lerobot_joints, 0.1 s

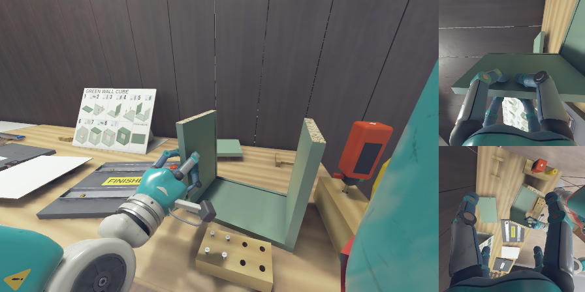R joints 9 147 4 84 -33 104 93, 304 -453 531, 0 0 -100, 0 100 0, 126, tips 0 -73 123, 72 0 123, 0 72 123, -72 0 123. L joints 87 -4 -122 82 -47 -66 -166, 387 -224 136, 43 -89 10, -59 -37 -71, 19, tips 0 16 121, 17 0 121, 0 -17 122, -16 0 121. Torso joints 447. Base. Head -46 23. Camera 140 -65 296, 64 -66 -40, -72 -70 0
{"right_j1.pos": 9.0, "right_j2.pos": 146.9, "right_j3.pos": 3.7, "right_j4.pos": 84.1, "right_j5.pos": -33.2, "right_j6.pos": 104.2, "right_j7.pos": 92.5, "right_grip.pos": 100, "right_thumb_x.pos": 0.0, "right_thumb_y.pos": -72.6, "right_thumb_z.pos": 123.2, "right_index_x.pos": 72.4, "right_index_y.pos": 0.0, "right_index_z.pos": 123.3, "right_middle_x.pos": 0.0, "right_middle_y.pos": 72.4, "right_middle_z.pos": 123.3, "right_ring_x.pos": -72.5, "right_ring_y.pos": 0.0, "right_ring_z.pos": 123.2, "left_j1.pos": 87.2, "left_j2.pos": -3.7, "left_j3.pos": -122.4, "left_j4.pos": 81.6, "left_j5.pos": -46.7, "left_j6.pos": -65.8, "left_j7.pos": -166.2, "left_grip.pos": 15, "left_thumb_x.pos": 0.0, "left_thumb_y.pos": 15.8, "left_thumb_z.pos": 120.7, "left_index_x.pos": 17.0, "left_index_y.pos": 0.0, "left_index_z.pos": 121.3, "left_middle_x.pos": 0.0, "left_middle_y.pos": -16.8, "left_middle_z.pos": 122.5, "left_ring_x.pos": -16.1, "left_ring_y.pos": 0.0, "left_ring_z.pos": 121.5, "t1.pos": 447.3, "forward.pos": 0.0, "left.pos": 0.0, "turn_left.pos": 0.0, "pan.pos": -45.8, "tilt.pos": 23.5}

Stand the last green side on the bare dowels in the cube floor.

{"right_j1.pos": 8.3, "right_j2.pos": 146.9, "right_j3.pos": 3.9, "right_j4.pos": 83.5, "right_j5.pos": -33.2, "right_j6.pos": 104.2, "right_j7.pos": 92.2, "right_grip.pos": 100, "right_thumb_x.pos": 0.0, "right_thumb_y.pos": -72.5, "right_thumb_z.pos": 123.2, "right_index_x.pos": 72.3, "right_index_y.pos": 0.0, "right_index_z.pos": 123.3, "right_middle_x.pos": 0.0, "right_middle_y.pos": 72.3, "right_middle_z.pos": 123.3, "right_ring_x.pos": -72.3, "right_ring_y.pos": 0.0, "right_ring_z.pos": 123.3, "left_j1.pos": 85.5, "left_j2.pos": -4.7, "left_j3.pos": -123.6, "left_j4.pos": 79.4, "left_j5.pos": -47.2, "left_j6.pos": -64.9, "left_j7.pos": -165.3, "left_grip.pos": 3, "left_thumb_x.pos": 0.0, "left_thumb_y.pos": -4.2, "left_thumb_z.pos": 107.7, "left_index_x.pos": -14.0, "left_index_y.pos": 0.0, "left_index_z.pos": 98.3, "left_middle_x.pos": 0.0, "left_middle_y.pos": 16.2, "left_middle_z.pos": 97.4, "left_ring_x.pos": 14.8, "left_ring_y.pos": 0.0, "left_ring_z.pos": 98.5, "t1.pos": 446.7, "forward.pos": 0.0, "left.pos": 0.0, "turn_left.pos": 0.0, "pan.pos": -45.7, "tilt.pos": 23.5}
